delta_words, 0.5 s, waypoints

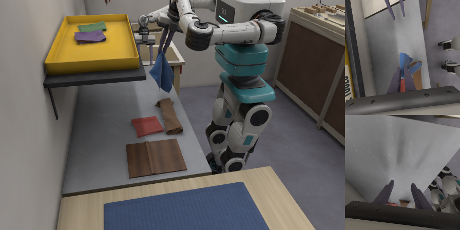R -155 669 1542, 6 82 -57, 98 7 21, 61. L -44 471 1236, -33 94 8, 93 31 20, 12. Base. Camera 756, 1 56 83, 100 -1 0

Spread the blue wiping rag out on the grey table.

L tipaway 0 close 5 B500500500
